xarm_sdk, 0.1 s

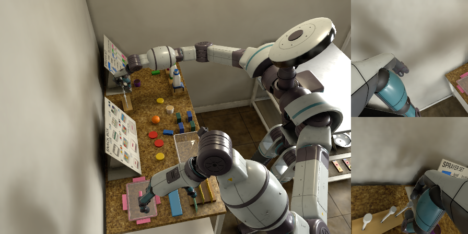R 783 -670 153, 0 0 -100, 76 -65 0, 17, tips 24 32 133, 25 84 135, 9 54 92. L 664 446 633, 0 0 -100, -100 0 0, 119, tips 21 14 152, 30 -130 154, 6 -130 154. Base. Camera 707 831 1398, -12 -67 -73, -98 21 -3
right.set_servo_cartesian([783.1, -670.4, 153.2, -179.9, 0.1, 49.7])
right.set_gripper_position(119)
right.move_thumb(24.4, 32.2, 133.0)
right.move_index(25.5, 83.9, 135.0)
right.move_middle(8.7, 54.5, 92.3)
left.set_servo_cartesian([663.6, 446.3, 633.2, 179.9, 0.0, -90.1])
left.set_gripper_position(850)
left.move_thumb(21.4, 13.5, 151.9)
left.move_index(29.9, -129.6, 153.6)
left.move_middle(5.8, -130.1, 154.5)
base.move(0.0, 0.0, 0.0)

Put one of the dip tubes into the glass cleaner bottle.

right.set_servo_cartesian([783.0, -670.7, 153.1, -179.9, 0.1, 49.7])
right.set_gripper_position(87)
right.move_thumb(24.4, 36.3, 133.1)
right.move_index(26.6, 79.6, 135.6)
right.move_middle(8.6, 54.2, 92.8)
left.set_servo_cartesian([663.7, 446.3, 632.9, 179.9, 0.0, -90.0])
